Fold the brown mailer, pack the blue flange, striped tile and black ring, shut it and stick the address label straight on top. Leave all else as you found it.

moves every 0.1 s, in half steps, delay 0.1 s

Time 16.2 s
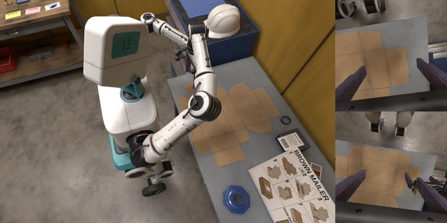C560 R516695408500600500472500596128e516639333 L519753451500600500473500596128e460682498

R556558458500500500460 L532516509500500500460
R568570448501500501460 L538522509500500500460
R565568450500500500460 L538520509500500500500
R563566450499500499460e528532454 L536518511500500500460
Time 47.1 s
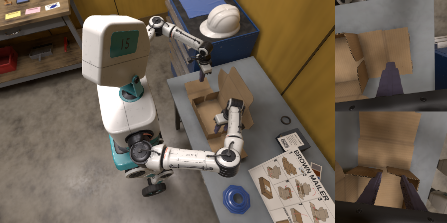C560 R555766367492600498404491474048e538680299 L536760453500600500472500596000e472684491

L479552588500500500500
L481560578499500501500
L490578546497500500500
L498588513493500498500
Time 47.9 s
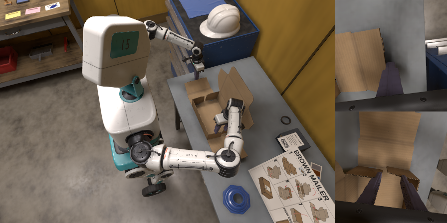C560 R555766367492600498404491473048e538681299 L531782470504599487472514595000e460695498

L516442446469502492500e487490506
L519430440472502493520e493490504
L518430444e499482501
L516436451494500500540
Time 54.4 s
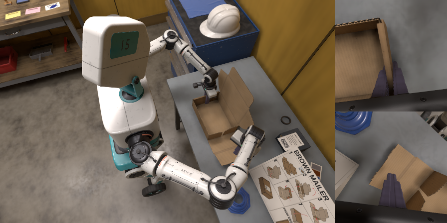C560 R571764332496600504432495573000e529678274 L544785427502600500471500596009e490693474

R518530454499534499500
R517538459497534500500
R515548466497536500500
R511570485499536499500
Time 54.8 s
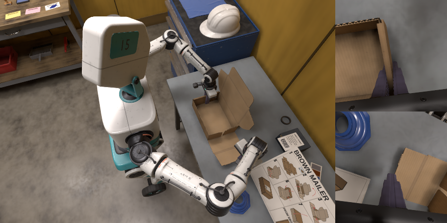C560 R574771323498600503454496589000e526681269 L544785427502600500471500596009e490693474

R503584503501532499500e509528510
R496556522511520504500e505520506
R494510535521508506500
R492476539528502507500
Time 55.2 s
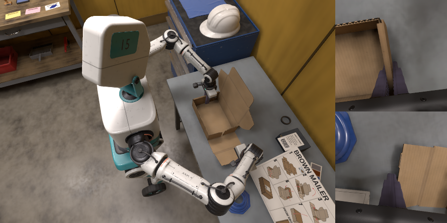C560 R574783324497600509473490596000e527686270 L544785427502600500471500596009e490693474

R490458543532498509500
R487442554531498510500
R485434561526500509520
R487432557517500504500
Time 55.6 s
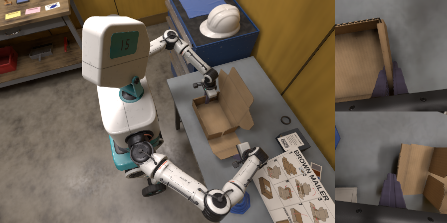C560 R571772333491595530474469591000e524687266 L544785427502600500471500596009e490693474

R490434552506498500540e502472506
R490444552500500500540e512468519
R488456559500500500540
R486474566499500501540
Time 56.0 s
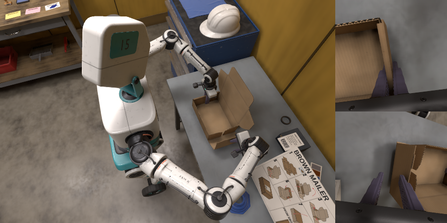C560 R568759344491594534474465590050e524682267 L544785427502600500471500596009e490693474

R486490569497500500540
R484508570494500500500
R484524570493500498497
R488540562489500496500e529496560
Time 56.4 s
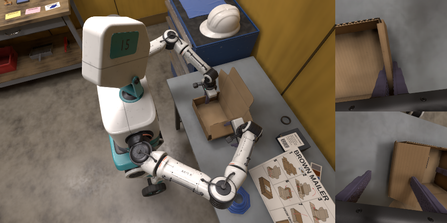C560 R564757359491595531474467591100e529679274 L544785427502600500471500596009e490693474

R488548550486500496478e527496564
R492542539485500498500
R494534532482500497476
R495528528476500494500
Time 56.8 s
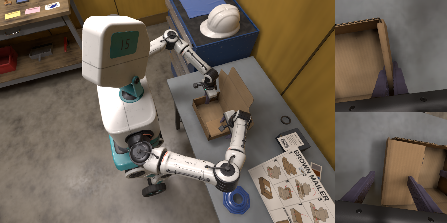C560 R561765368494597523473476593083e535679287 L544785427502600500471500596009e490693474

R495524528472500493500
R497526521474500491500
R496532514479498494500
R499540499
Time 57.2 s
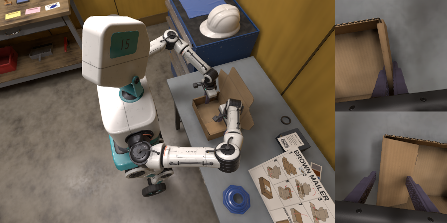C560 R559770374500600503473497596076e538677303 L544785427502600500471500596009e490693474

R505544488
R510542478e502514493
R510540478499500501470
R507532486
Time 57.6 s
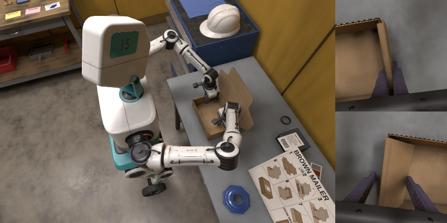C560 R560778371500600501472499596076e538680306 L544785427502600500471500596009e490693474

R504524496
hold
hold
R503502500
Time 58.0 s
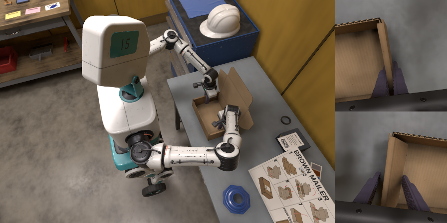C560 R560782370500600500472500596047e539683306 L544785427502600500471500596009e490693474

R503502500500500500486
hold
R504502502500500500467
R503502500
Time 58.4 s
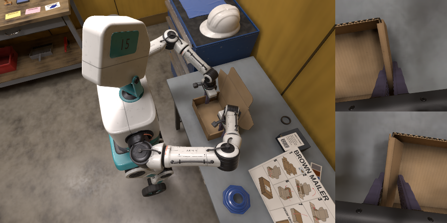C560 R560782370500600500472500596030e539682305 L544785427502600500471500596009e490693474

R504504499
R504504499
R503504500
R501502504
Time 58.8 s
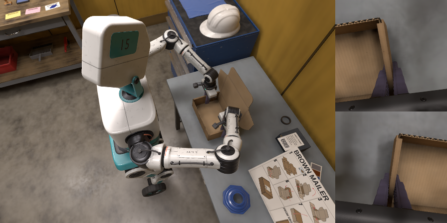C560 R561782367500600501472499596009e538682303 L544785427501600501471500596009e490693474

R502502506
hold
R502504506
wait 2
R502512506
R501522504
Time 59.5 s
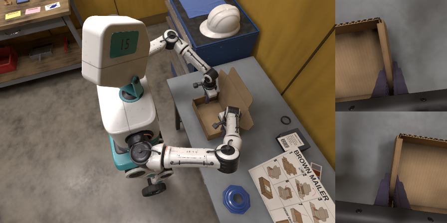C560 R561782367500600500472500596009e538682304 L544785427502600500471500596009e490693474

R501532504
R503542503
R503548503
R501548504
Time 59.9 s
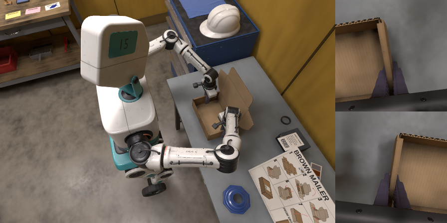C560 R561783367501600500471500596009e538683304 L544785427502600500472500596009e490693474

R500542503
hold
hold
R501516501 L497514503
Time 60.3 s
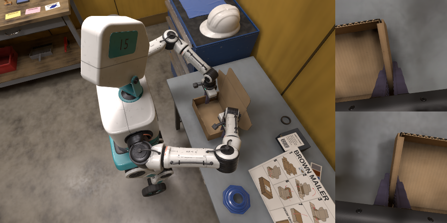C560 R561784367501600500472500596009e539684304 L544785427502600500471500596009e490693474

R503500500500500500500 L499500501500500500500
R503494500 L500494500
R503492500500500500531 L500492500500500500531
R501488499e500488503 L500486500
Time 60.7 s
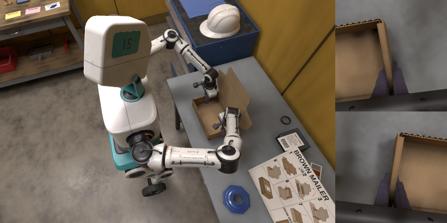C560 R562784368501600500471500596009e538684303 L544784428502600500471500596009e489693475

R501480499500502500540e499478501 L500478500500502500540
R501448499499502499540 L500448500500502500540
R500416503500500500540 L499416499500500500536
R499400501500500500528 L500400500e493444507
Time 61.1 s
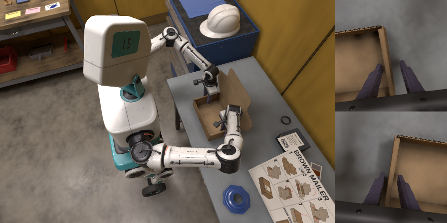C560 R562775367502600500472500596043e538679303 L544775428502600500472500596056e489690475

R499408499 L500408500
R499444501 L500444500
hold
R500502500 L500502500
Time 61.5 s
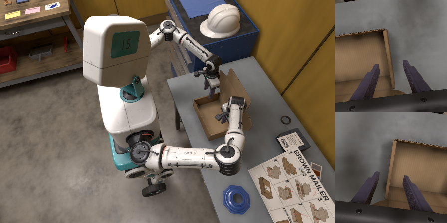C560 R562759367502600500472500596060e536671299 L544759427502600500471500596059e487680477

hold
hold
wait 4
R499502499
hold
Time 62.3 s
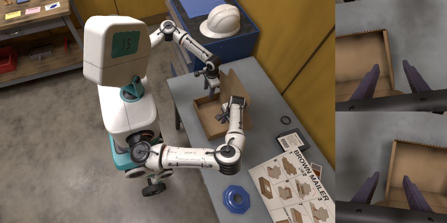C560 R562759367502600500472500596060e536671299 L544760427501600500471500596059e487680477

hold
hold
R501500459500514500532 L492494512
R505498415500528500500e480490427 L481490524
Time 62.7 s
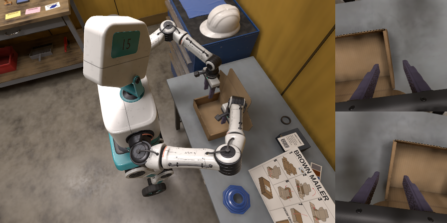C560 R561760367502600500473500596060e536671299 L544760428501600500471500596059e487680477

R505496397501534501500e474490416 L477486528
R503496398500536503500e470496417 L478486530
R505498400499536501500e465502419 L480488531
R506498398499534501500e462504424 L478488530500502503500
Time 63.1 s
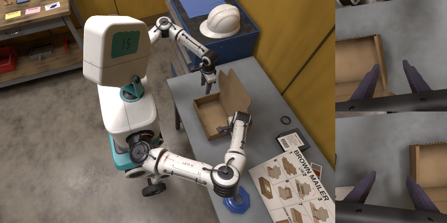C560 R563759344501600500499500600088e531669282 L539757434502600500471500596059e482679482

R506496398499534501500e459504429 L477486528
R506498398499534501500 L478486530
R505498400499534501500 L478488530
R505498400500534500500e452534433 L478488530
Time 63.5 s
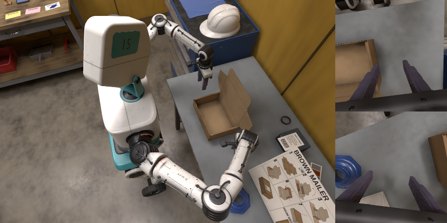C560 R564758322501600500524500597092e522671266 L534754441501600500472500596059e476678487

R505498397500536500500e450532440 L478488530
R505498397499536501500 L478488530
R506496401499534501500 L477488528
R505496400499534501500 L478486530
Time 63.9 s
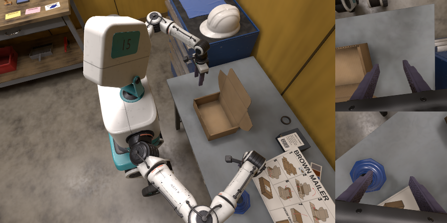C560 R565758300500600500549500587092e510677252 L529751447501600500472500596059e470677492

R505498397499534501500 L480486529
R507498406499532501500 L481488527
R505500442500520500500 L488494516
R501500480 L495498507
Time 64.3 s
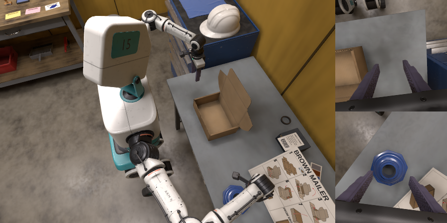C560 R566757281499600501567500574092e501682245 L525748452501600500472500596059e463677495

R499500499497500500500
R500500503
hold
hold
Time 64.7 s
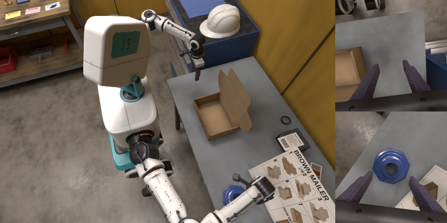C560 R566757279500600500569500572092e500682244 L525748453501600500472500596059e462677496

hold
R500532500
R500566500
R500576500
R500568500
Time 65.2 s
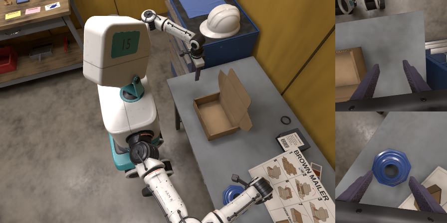C560 R566764279499600500569501572092e501683245 L525748453501600500472500596059e463677496

R499554501
R500540500
R500520500
R500506500
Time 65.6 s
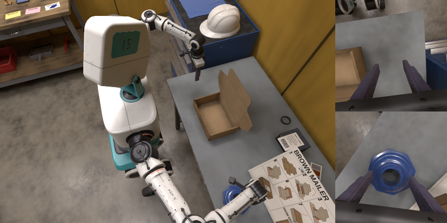C560 R566776279499600500569501572092e503685246 L525748453501600500472500596059e463677496

hold
R500500500500500500460
R500500500500500500460
R500500500500500500460
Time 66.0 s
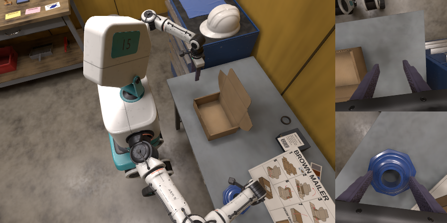C560 R566777279500600500569500572092e504685246 L525748453501600500472500596059e463677496

R500500500500500500460
R500500500500500500460
R500500500500500500490
R500492500500500500490
R500460500500500500490
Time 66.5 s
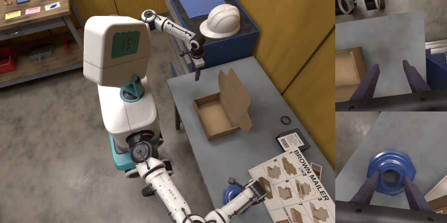C560 R566777279500600500569500572061e504685246 L525748453500600500472500596059e463677496

R503422500
R503404503
R500406503
R501440501
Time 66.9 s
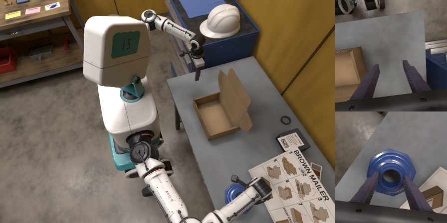C560 R566764279499600500569501572061e501684245 L525748453500600500472500596059e463677496

R501476501
R500496500
hold
R499496508500498500500
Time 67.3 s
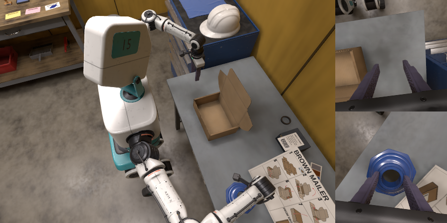C560 R566757279499600500569501572061e500683244 L525748453500600500472500596059e463677496

R494492548500490500500e514486509
R489488590501478499500e527480519
R488486610499474499500e538476528
R483488611500474500500e545476535
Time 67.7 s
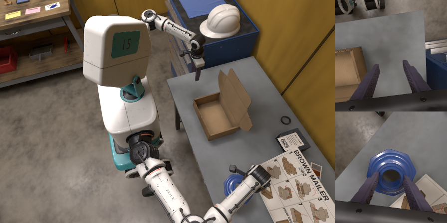C560 R565756292500600500561500579061e504681247 L525748453500600500472500596059e463677496

R485488610501472501500
R486486611501472501500
R486486611500474500500
R485488610501474499500
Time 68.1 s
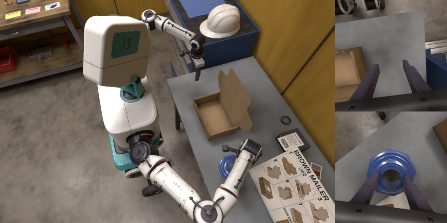C560 R562754313499600499546501589061e515676256 L525748453500600500472500596059e463677496

R485488610501474499500e548478567
R486488611503474500500e548476575
R488488610500474500500e546482582
R486490608500474500500e540488582
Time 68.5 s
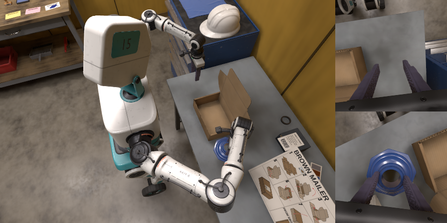C560 R559752340500600500525500597061e526672271 L525748453500600500472500596059e463677496

R485494610501474499500e534490584
R486494611503472500500e530492591
R485494610500472500500e525496595
R486492608501474499500e520500595
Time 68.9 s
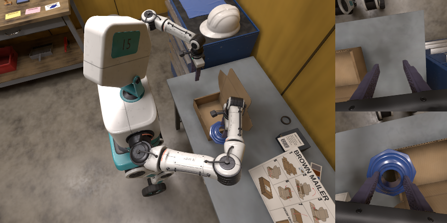C560 R555752364499600499505501600061e534670291 L525748453500600500472500596059e463677496

R485492610501474499500e512502596
R485494610501474499500e506508601 L499500499
R486494611501474499500e498506600
R488500604501474499500e493512597
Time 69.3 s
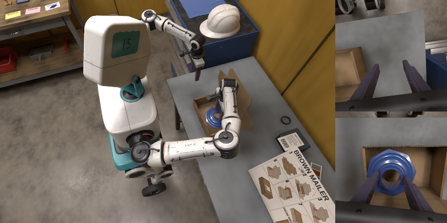C560 R552751385500600499487501599061e537671313 L525748453500600500472500596059e463677496

R489530579501480499500e494526578
R494566551501488499500e497540551
R500588521e501548528
R501592507e502550520
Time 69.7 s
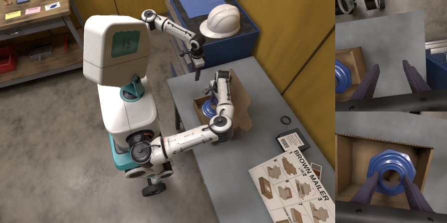C560 R550761404500600500472500596061e536676331 L525748453501600500472500596059e463677496

R498574510e499544517
R493552517500500500519e494528524
R495524512e496514517
Re498504504 Le500498500
